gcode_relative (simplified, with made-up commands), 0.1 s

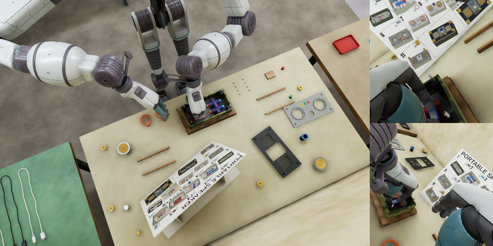R 439 -236 192, -1 0 -100, 82 57 0, 119, tips 21 -14 152, 30 130 154, 6 130 155. L 485 -58 43, -2 0 -100, -100 2 2, 6, tips 22 -39 152, 24 -76 154, 9 -56 79. Base. Camera 861 -262 1185, -29 12 -95, 41 91 -1

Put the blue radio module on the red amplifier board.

T2 G91 G1 X-0.3 Y0.2 Z-0.5 A0.0 B0.0 C0.0 S0.0
